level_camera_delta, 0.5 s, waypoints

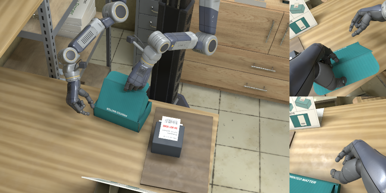R -156 1230 1030, 66 73 -15, -46 23 -86, 11, tips 15 29 124, 15 65 125, 6 43 74, -10 40 66, -21 39 59. L 5 1154 1118, -25 90 36, 38 -26 89, 28, tips 15 -17 124, 15 -77 125, 6 -43 74, -10 -40 66, -21 -39 59. Base. Camera 2174, 5 74 67, 100 -6 0

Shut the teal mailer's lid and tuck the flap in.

R567534475480487499500t500500500i499500500m500500499r500500499l500500500 L500500500500500500499t500500500i500500500m500500500l500500500 B500500500
